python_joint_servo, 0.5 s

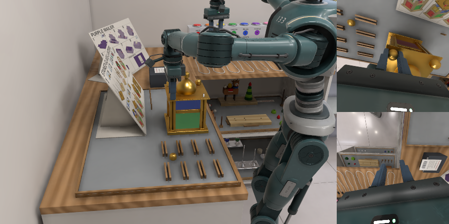R joints 124 71 -110 115 -75 97 99, 381 -325 284, 0 0 -100, 82 57 0, 34. L joints 100 40 -104 100 -84 81 -100, 469 170 176, 0 0 -100, 37 -93 1, 23. Torso joints 487. Base. Camera 206 1215 665, 23 -86 -46, -97 -25 -1
right.servo_j([2.171, 1.236, -1.926, 2.015, -1.304, 1.686, 1.725])
right.gripper.move(0.034)
left.servo_j([1.742, 0.701, -1.820, 1.750, -1.467, 1.406, -1.739])
left.gripper.move(0.023)
torso.move(0.487)
base.move(0.000, 0.000, 0.000)

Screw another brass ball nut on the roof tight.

right.servo_j([2.169, 1.236, -1.927, 2.015, -1.305, 1.684, 1.725])
left.servo_j([1.732, 0.701, -1.811, 1.749, -1.477, 1.409, -1.892])
left.gripper.move(0.017)
